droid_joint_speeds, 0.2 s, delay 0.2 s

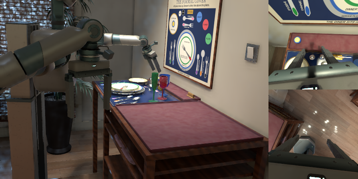R joints 108 105 -79 130 -75 115 -103, 274 -550 222, 0 0 -100, -77 -64 0, 128. L joints 89 79 -89 85 72 -65 37, 641 711 126, 45 23 -86, 46 -89 1, 74. Torso joints 657. Base. Camera 381 -1439 532, 4 97 -26, 100 -3 4

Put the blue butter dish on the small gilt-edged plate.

[0.00, 0.00, 0.00, 0.00, 0.00, 0.00, 0.00, 0.00, -0.21, -0.16, 0.02, -0.66, 0.20, 0.36, -0.33, 0.42, 0.001, 0.000, 0.000, 0.00]
